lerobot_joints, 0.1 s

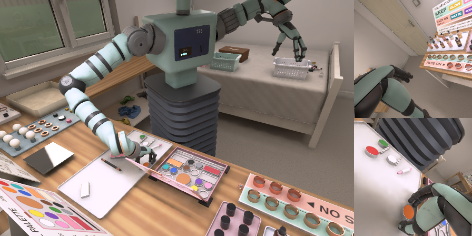R joints -2 70 -31 101 -98 72 61, 241 -354 18, 0 0 -100, -20 98 0, 39, tips 12 13 104, 20 65 105, 5 65 105. L joints 113 79 -88 131 -127 86 -124, 418 176 411, 0 0 -100, -100 0 0, 81, tips 13 10 103, 18 -89 104, 3 -90 105. Torso joints 325. Base. Camera 863 -554 642, -73 43 -53, 53 85 -4
{"right_j1.pos": -2.2, "right_j2.pos": 69.7, "right_j3.pos": -30.6, "right_j4.pos": 101.0, "right_j5.pos": -97.8, "right_j6.pos": 71.5, "right_j7.pos": 60.7, "right_grip.pos": 48, "right_thumb_x.pos": 12.2, "right_thumb_y.pos": 13.3, "right_thumb_z.pos": 104.2, "right_index_x.pos": 20.2, "right_index_y.pos": 64.6, "right_index_z.pos": 105.0, "right_middle_x.pos": 5.5, "right_middle_y.pos": 65.0, "right_middle_z.pos": 105.3, "left_j1.pos": 112.6, "left_j2.pos": 78.9, "left_j3.pos": -88.5, "left_j4.pos": 131.4, "left_j5.pos": -126.8, "left_j6.pos": 85.7, "left_j7.pos": -124.2, "left_grip.pos": 100, "left_thumb_x.pos": 12.7, "left_thumb_y.pos": 10.3, "left_thumb_z.pos": 103.3, "left_index_x.pos": 17.8, "left_index_y.pos": -89.0, "left_index_z.pos": 104.3, "left_middle_x.pos": 3.4, "left_middle_y.pos": -89.5, "left_middle_z.pos": 105.3, "t1.pos": 324.7, "forward.pos": 0.0, "left.pos": 0.0, "turn_left.pos": 0.0}

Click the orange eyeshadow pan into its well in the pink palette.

{"right_j1.pos": -2.2, "right_j2.pos": 69.7, "right_j3.pos": -30.6, "right_j4.pos": 101.0, "right_j5.pos": -97.8, "right_j6.pos": 71.5, "right_j7.pos": 60.8, "right_grip.pos": 24, "right_thumb_x.pos": 12.2, "right_thumb_y.pos": 25.3, "right_thumb_z.pos": 104.2, "right_index_x.pos": 20.2, "right_index_y.pos": 53.6, "right_index_z.pos": 105.0, "right_middle_x.pos": 5.5, "right_middle_y.pos": 53.0, "right_middle_z.pos": 105.3, "left_j1.pos": 112.6, "left_j2.pos": 78.9, "left_j3.pos": -88.5, "left_j4.pos": 131.4, "left_j5.pos": -126.8, "left_j6.pos": 85.7, "left_j7.pos": -124.2, "left_grip.pos": 100, "left_thumb_x.pos": 12.7, "left_thumb_y.pos": 10.3, "left_thumb_z.pos": 103.3, "left_index_x.pos": 17.8, "left_index_y.pos": -89.0, "left_index_z.pos": 104.3, "left_middle_x.pos": 3.4, "left_middle_y.pos": -89.5, "left_middle_z.pos": 105.3, "t1.pos": 324.7, "forward.pos": 0.0, "left.pos": -0.2, "turn_left.pos": 0.0}
